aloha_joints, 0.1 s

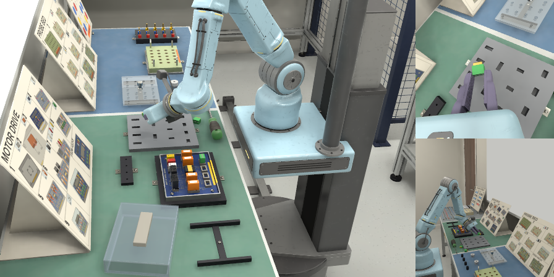R joints -18 30 23 128 -103 78 -49, 474 118 77, 53 -60 -60, -76 -65 -1, 20. Torso joints 420. Base. Camera 562 1447 852, -16 -83 -54, -99 16 4
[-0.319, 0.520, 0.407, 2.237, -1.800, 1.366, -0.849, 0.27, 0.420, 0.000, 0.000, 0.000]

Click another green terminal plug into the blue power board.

[-0.237, 0.405, 0.504, 2.215, -1.604, 1.207, -1.030, 0.00, 0.420, 0.000, 0.000, 0.000]
